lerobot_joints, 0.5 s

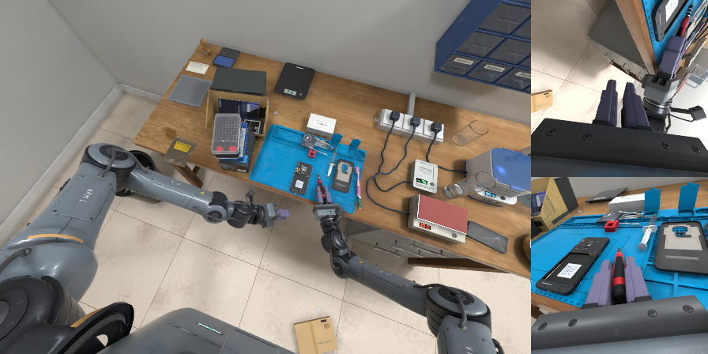R joints 42 32 -118 78 59 -21 -116, 522 -114 20, 90 38 -21, 39 -92 0, 20. L joints 56 38 -117 107 8 -22 -24, 373 -1 27, 36 -68 -64, 42 -50 76, 12. Torso joints 443. Camera 213 19 801, 34 12 -93, 34 -94 0
{"right_j1.pos": 42.3, "right_j2.pos": 31.7, "right_j3.pos": -117.8, "right_j4.pos": 77.7, "right_j5.pos": 59.1, "right_j6.pos": -20.7, "right_j7.pos": -116.1, "right_grip.pos": 21, "left_j1.pos": 56.2, "left_j2.pos": 38.5, "left_j3.pos": -117.5, "left_j4.pos": 106.9, "left_j5.pos": 8.4, "left_j6.pos": -22.1, "left_j7.pos": -24.1, "left_grip.pos": 13, "t1.pos": 443.4}

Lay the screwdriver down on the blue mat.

{"right_j1.pos": 42.3, "right_j2.pos": 31.7, "right_j3.pos": -117.8, "right_j4.pos": 77.7, "right_j5.pos": 59.1, "right_j6.pos": -20.7, "right_j7.pos": -116.1, "right_grip.pos": 37, "left_j1.pos": 56.2, "left_j2.pos": 38.5, "left_j3.pos": -117.5, "left_j4.pos": 106.9, "left_j5.pos": 8.4, "left_j6.pos": -22.1, "left_j7.pos": -24.1, "left_grip.pos": 13, "t1.pos": 443.4}
